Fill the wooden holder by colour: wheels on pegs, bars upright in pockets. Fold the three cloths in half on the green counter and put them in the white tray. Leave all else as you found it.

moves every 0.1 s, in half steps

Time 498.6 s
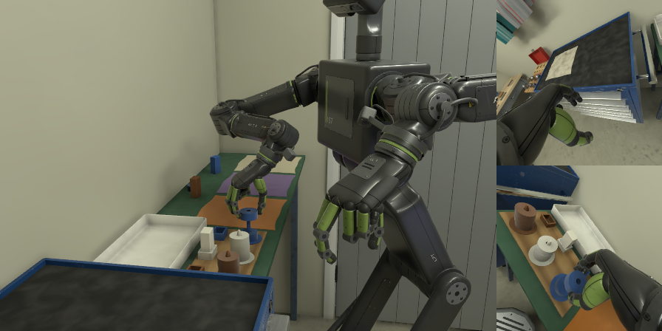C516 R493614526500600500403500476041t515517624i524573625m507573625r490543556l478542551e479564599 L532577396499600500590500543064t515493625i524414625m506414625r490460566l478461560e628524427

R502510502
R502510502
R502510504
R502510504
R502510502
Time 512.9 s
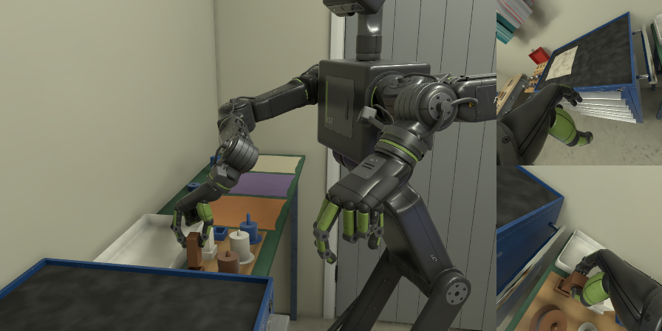C516 R462611478497599488402500521020t515528624i524563625m506564625r490542556l478542551e488556556 L532577396499600500590500543064t515493625i524414625m506414625r490460566l478461560e628524427

R498502498500506500500
R498504498500508500500
R500504500502508500500
R500504502502506500500
R502504500500506500500
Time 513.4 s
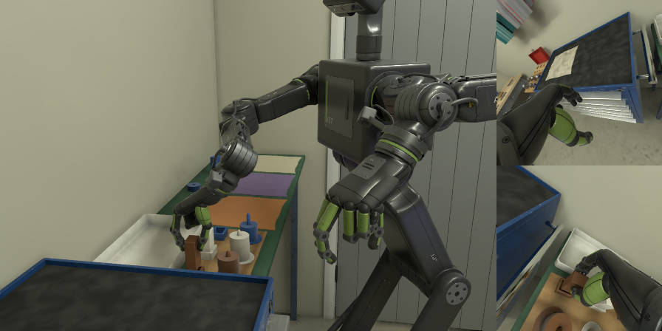C516 R462613477497599489404500527020t515528624i524563625m506564625r490542556l478542551e491557553 L532577396499600500590500543064t515493625i524414625m506414625r490460566l478461560e628524427

hold
hold
R500498504
hold
hold
hold
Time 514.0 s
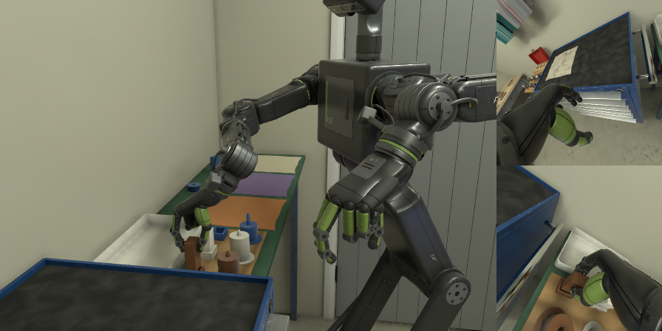C516 R462613477496599489404500528020t515528624i524563625m506564625r490542556l478542551e491557553 L532577396499600500590500543064t515493625i524414625m506414625r490460566l478461560e628524427

Rt503516496i498490498m500492497r500501500
R500500502
hold
R502502502
R502502502
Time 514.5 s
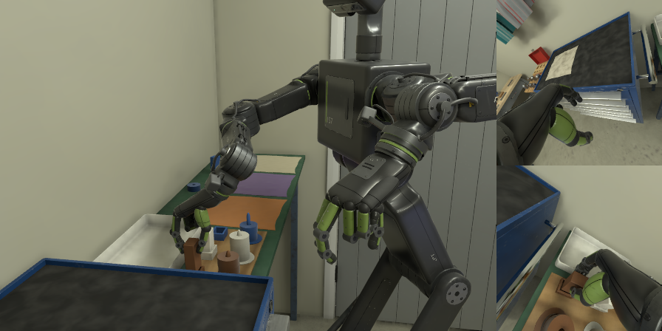C516 R461614477496599489404500528020t516528624i524563626m506563624r490543556l478542551e491558552 L532577396499600500590500543064t515493625i524414625m506414625r490460566l478461560e628524427

R502506502
R502506502
R504506502
R502508504
R502510504
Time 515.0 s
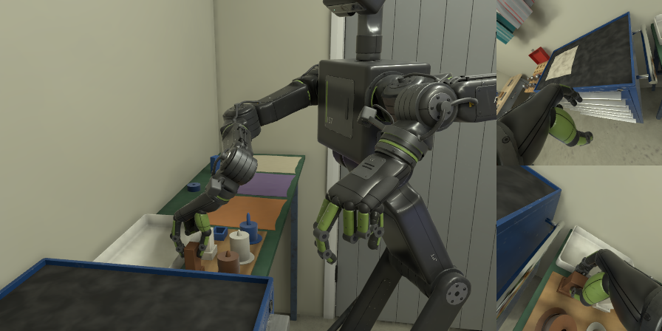C516 R461616477496599489404500528020t516528624i524563626m506563624r490543556l478542551e492559552 L532577396499600500590500543064t515493625i524414625m506414625r490460566l478461560e628524427

R502510504
R502508502t501517495m500494497
R502506502
hold
hold
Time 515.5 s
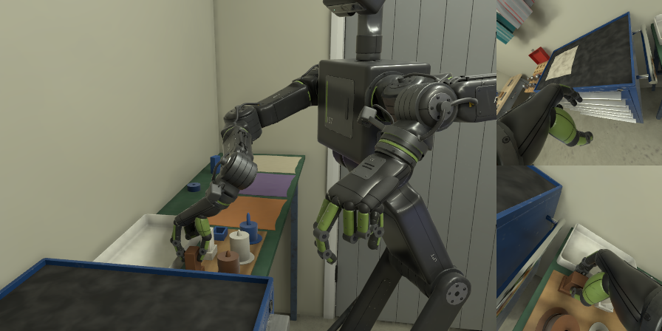C516 R462619477496599489404500528020t515528624i524563626m506564624r490543556l478542551e492560552 L532577396499600500590500543064t515493625i524414625m506414625r490460566l478461560e628524427

hold
Rt501510497i499494498m500496498
Rt500502500i500499500m500499500
Rt500498500i500502500m500502500
Rt500496500i500504500m500504500
Rt500493500i500511500m500508500r500499501l500499501
Rt500490500i500512500m500509501r500500503
R502498502t500494500i500509499r500498506l501498505
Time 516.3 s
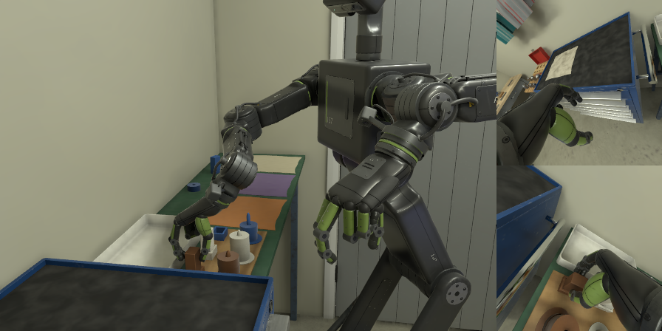C516 R461619477496599489404500528036t515520624i524572626m507572625r490542557l478541551e492560552 L532577396499600500590500543064t515493625i524414625m506414625r490460566l478461560e628524427

Rt500498500i500503499r500499504l501499504
Rr500498506l501499506
Rm500501500r500499505
Rr500499503l500499504
Rr500500502l500500502
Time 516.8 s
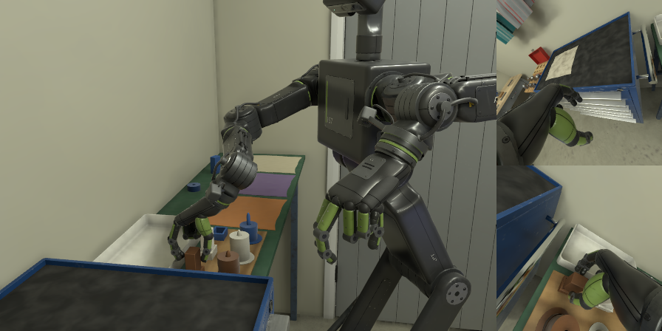C516 R461619477496599489404500528042t515518624i524576625m507575626r490540565l479539559e492560552 L532577396499600500590500543064t515493625i524414625m506414625r490460566l478461560e628524427

Rl500500501
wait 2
R502482502t500491500i500509500m500509500
R502464504
R502442506
R499430512
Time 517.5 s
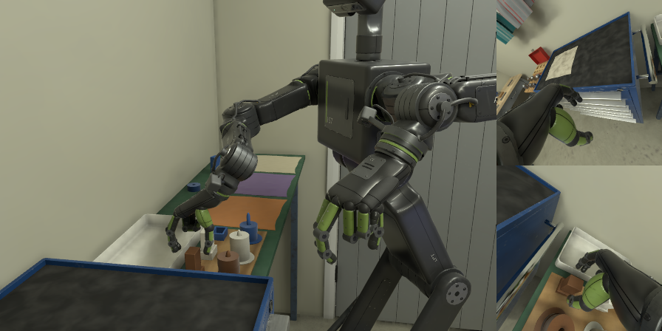C516 R462612477496599489404500528058t515510624i524584625m507584626r490540566l479539559e491557553 L532577396499600500590500543064t515493625i524414625m506414625r490460566l478461560e628524427

R493426536500502500500
R487434563500504500500
R483456587502510500500e461470567
R482478603502516498500e462468573
R485492609502520496500e468480578
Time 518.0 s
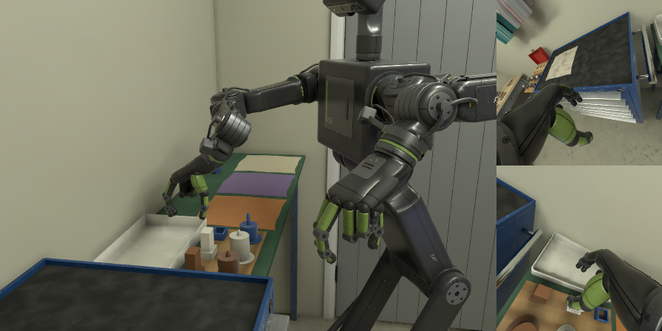C516 R458598494496599489406499535060t515509624i524584625m507584625r490540566l479539559e481550568 L532577396499600500591500543064t515493625i524414625m506414625r490460566l478461560e628524427

R487496609502522496500e474484576
R490496608504522498500e480476575
R489498611504522498500e482458575
R491498610502522496500e488448575
R491500612502522496500e494452578
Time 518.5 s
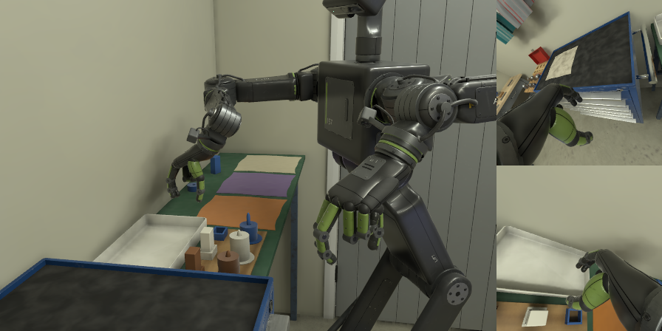C516 R455598523496600492415501553060t515509624i524584625m507584625r490540566l479539559e476541589 L532577396500600500590500543064t515493625i524414625m506414625r490460566l478461560e628525427

R491498610504522498500e498458574
R493502612504522496500e504476579
R493496610502520496500e508488581
R497502610504520496500e511500583
R497498608504522498500e518496582
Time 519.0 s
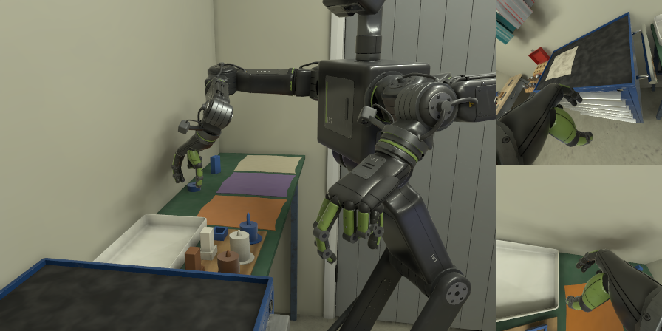C516 R452598552497600495427501568060t515509624i524584625m507584625r490540566l479539559e477535612 L532577396499600500590501543064t515493625i524414625m506414625r490460566l478461560e628524427

R497502608502522498500e522500580 Le498504498
R499500608502520498500e528500580
R499498608502520498500
R499504608504522496500
R499500608504522498500
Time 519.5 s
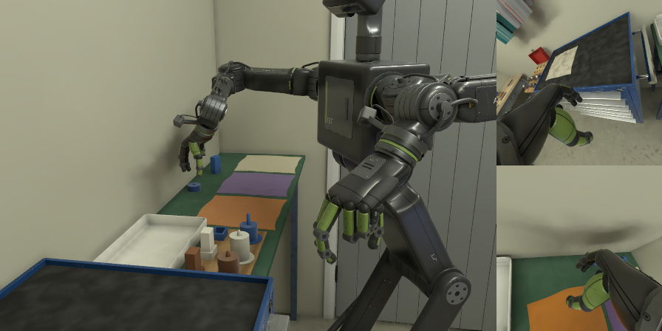C516 R452599581498600497442501581060t515509624i524584625m507584625r490540566l479539559e485536634 L532577396499600500590500543064t515493625i524414625m506414625r490460566l478461560e628525427

R499502610502520498500e544498572
R499502608502520498500
R497500610502520498500
R497504608502518498500
R497506610
